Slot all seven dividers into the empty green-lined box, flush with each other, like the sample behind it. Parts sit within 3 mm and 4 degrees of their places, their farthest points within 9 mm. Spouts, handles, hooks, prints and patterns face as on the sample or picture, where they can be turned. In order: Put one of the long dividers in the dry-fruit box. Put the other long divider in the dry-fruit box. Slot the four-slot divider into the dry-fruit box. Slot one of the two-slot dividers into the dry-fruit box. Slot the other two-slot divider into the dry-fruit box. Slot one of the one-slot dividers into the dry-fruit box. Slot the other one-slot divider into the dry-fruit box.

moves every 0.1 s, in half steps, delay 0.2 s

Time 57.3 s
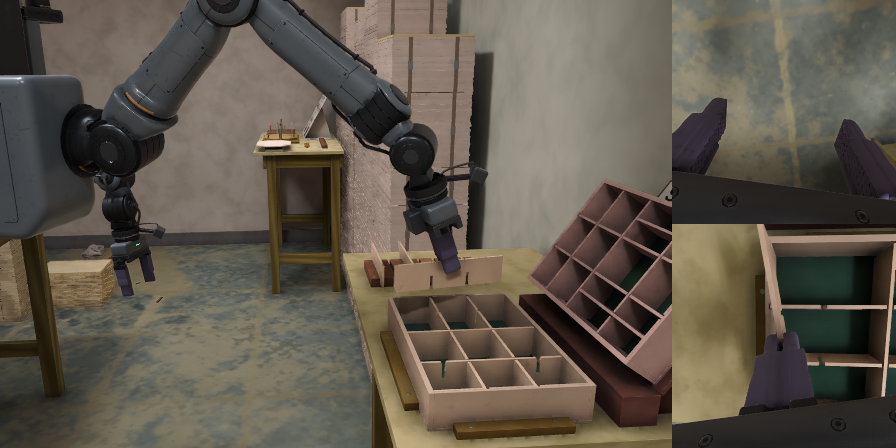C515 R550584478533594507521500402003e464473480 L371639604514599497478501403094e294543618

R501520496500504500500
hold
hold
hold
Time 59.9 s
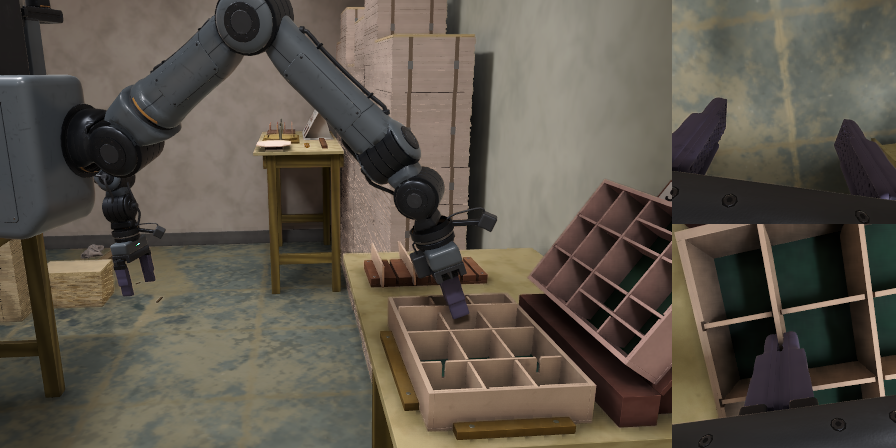C515 R552600470534594502507500400003e472482476 L371639604514599497478501403094e294543618

R500514500
R500514500
R500512500
hold
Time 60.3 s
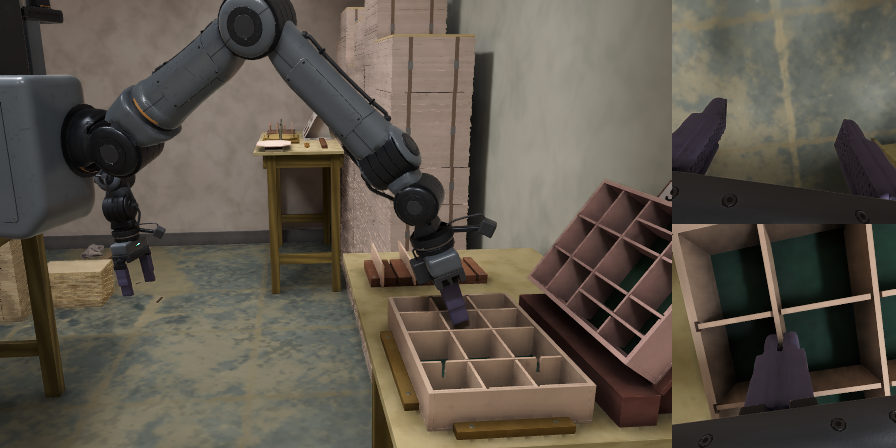C515 R552602470534594503508500400003e473484476 L371639604514599497478501403094e294543618

hold
R498500499500500500500
hold
R500500500
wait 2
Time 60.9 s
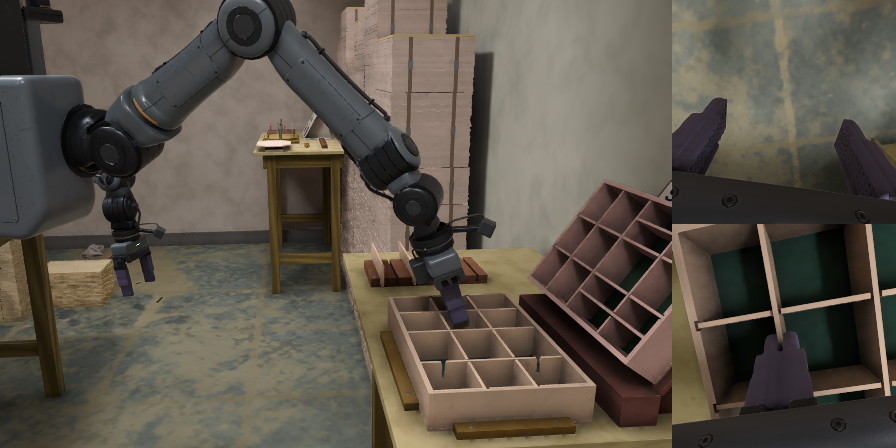C515 R552602470534594503508500400003e472484476 L371640604514599497478501403094e294543618

hold
hold
hold
R500500500500500500513
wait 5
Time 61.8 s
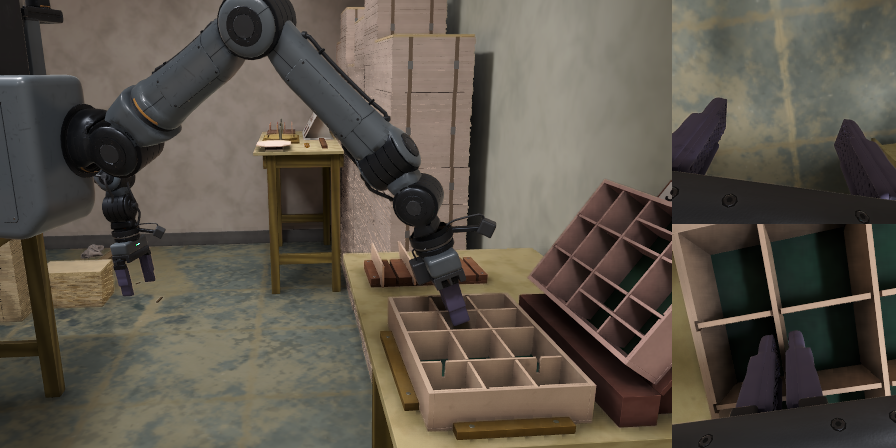C515 R552602470534594503508500400016e472484476 L371639604514599497478501403094e294543618

R500498500
R500488500
R500470500
R500442504500498500500
R498422521500488500500
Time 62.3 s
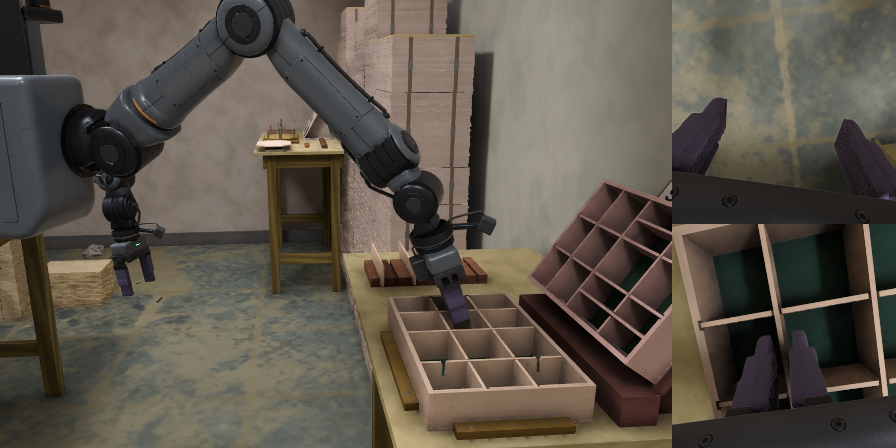C515 R552600470534594503508500400016e472483476 L371639604514599497478501403094e294543618

R491436559500466500500
R487462596499444502500
R483484616499432502500
R482494620500430500500
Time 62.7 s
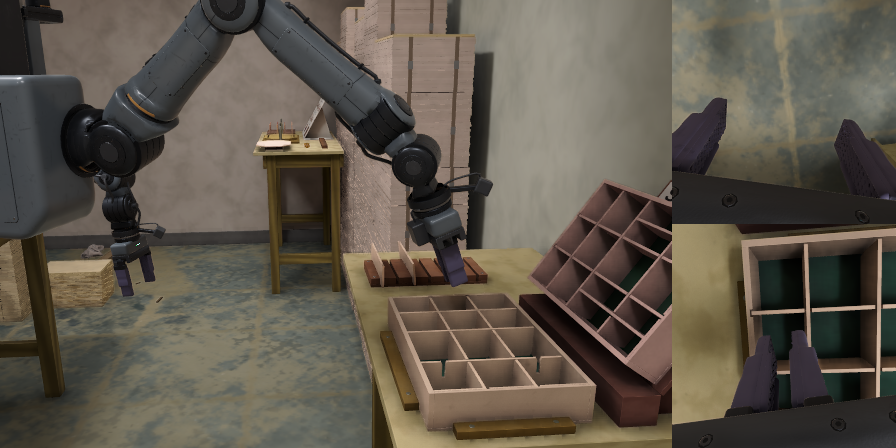C515 R551586482532594511532500405016e465473481 L371640604514599497478501403094e294543618

R480500619502430501500
R480500619502430501500
R481500617500430500500
R481500617500430500500
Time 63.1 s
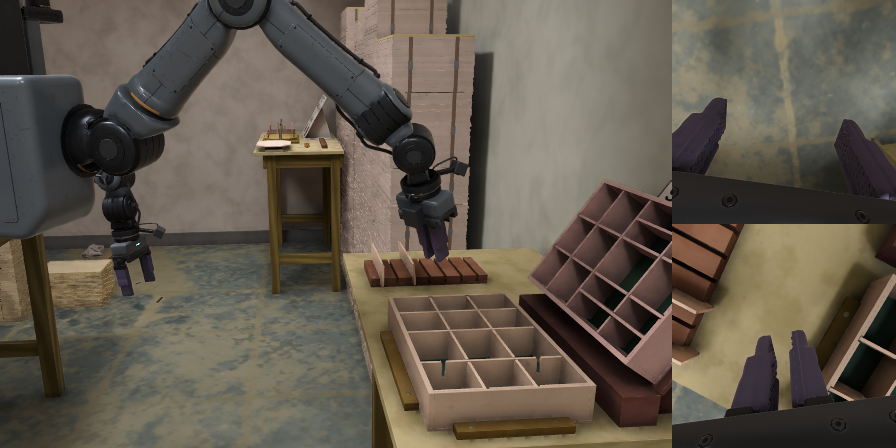C515 R547585506523594524572500431016e467472486 L371639604514599498478501403094e294543618

R479502617502430501500
R479504610502432501500
R482512594502442501500
R485520574502456501500
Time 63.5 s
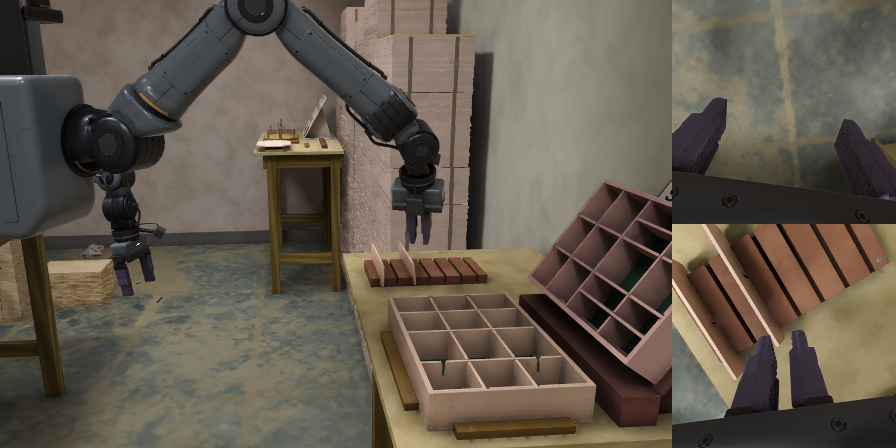C515 R543585532508594533598500478016e471475496 L371639604514599498478501403094e294543618

R491524544500474500500
R497526518500488500500
R500516504
hold
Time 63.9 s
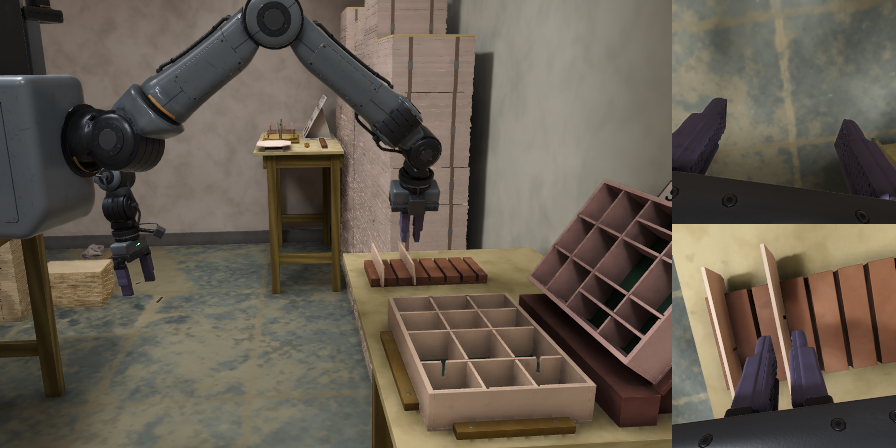C515 R540590545497594534600500507016e476479504 L371639604514599498478501403094e294543618

hold
hold
R498514499
R496528499
R496536499500498500500
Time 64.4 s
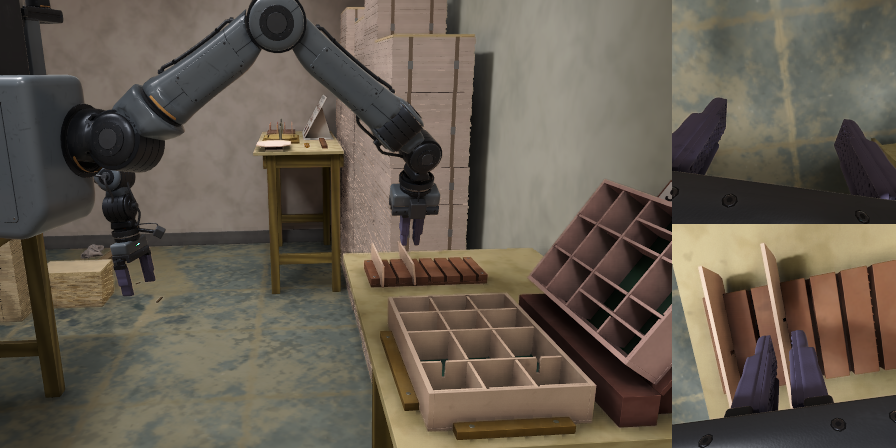C515 R540591546497594534600500508016e477481504 L371639604514599497478501403094e294543618

R500536500
R502532501
R502524501500500500484
R502514501
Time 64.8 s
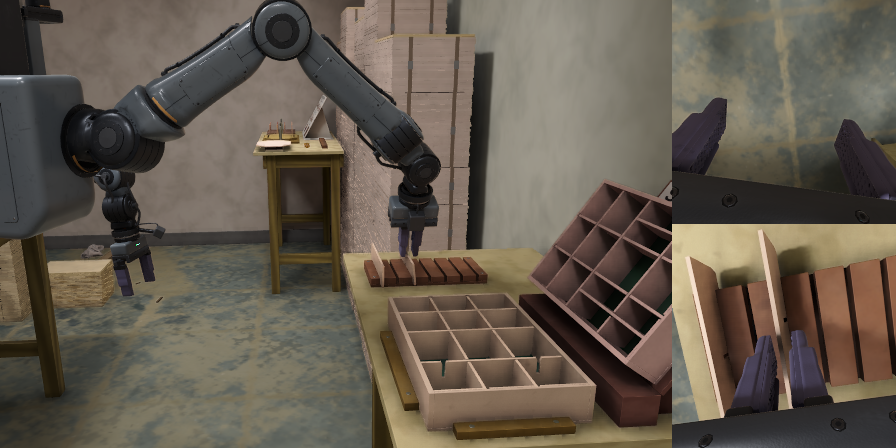C515 R539598545497594534600500508016e479485505 L371639604514599497478501403094e294543618

hold
hold
hold
hold
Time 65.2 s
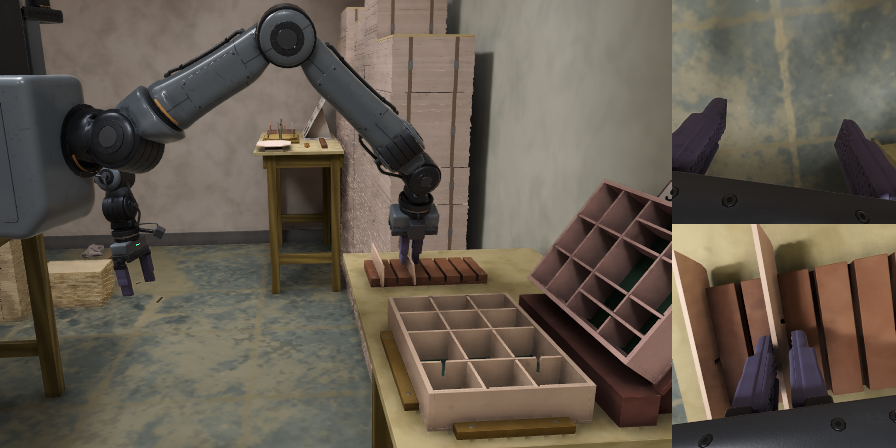C515 R540602546497594534600500508004e481487505 L371639604514599497478501403094e294543618

R500496500
R500478500
R501456498500502500500e481472503
R502428490500510500500
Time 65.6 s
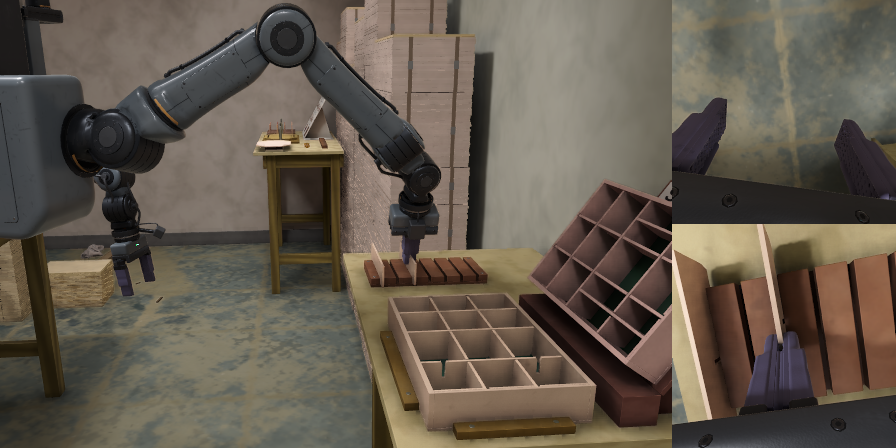C515 R540601546497594534600500508003e481487505 L371639604514599497478501403094e294543618

R506412474500522500500
R514434443500546500500
R520472418500568500500
R521494405500578500500
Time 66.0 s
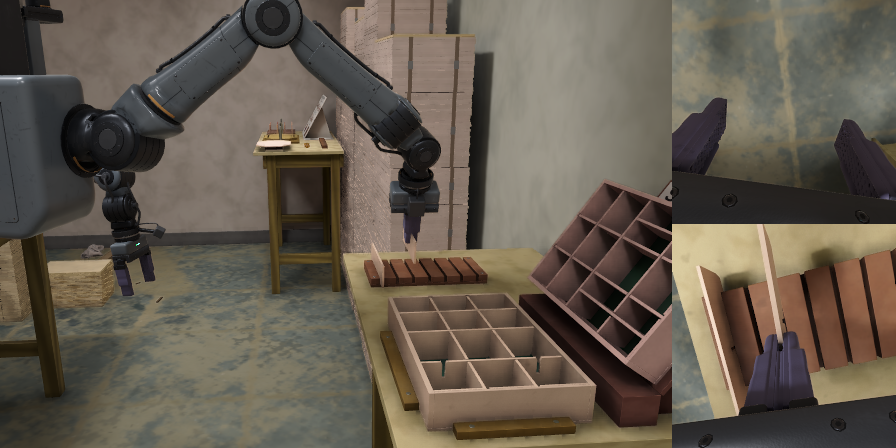C515 R541585541502594534600500495003e472475501 L371639604514599498478501403094e294543618

R522498403500580500500
R524500404500580500500
R522500403500578500500
R521500401498578499500
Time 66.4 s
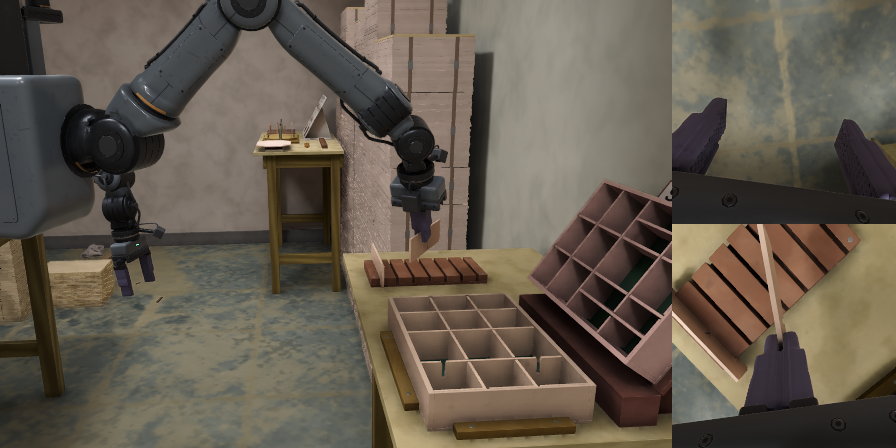C515 R546583520521594528580500439003e467472490 L371639604514599497478501403094e294543618

R521500401498580499500
R522500401500580500500e497502490
R522498401500578500500
R522500401500580500500
